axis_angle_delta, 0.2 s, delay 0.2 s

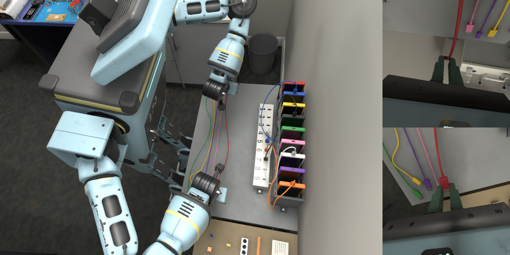R 311 -251 73, 1 8 -100, 100 -6 1, 14. L 317 254 105, 22 71 -67, -96 27 -3, 11. Base. Camera 425 -454 1025, -23 44 -87, 97 20 -16

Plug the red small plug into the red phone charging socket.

right position: 0.9 3.9 3.4; rotation: 1.00 -0.01 0.10 9.9; gripper: 0.0
left position: 3.4 -0.5 5.0; rotation: -0.97 0.15 0.17 17.1; gripper: 0.0
base: 0.0 0.0 0.0
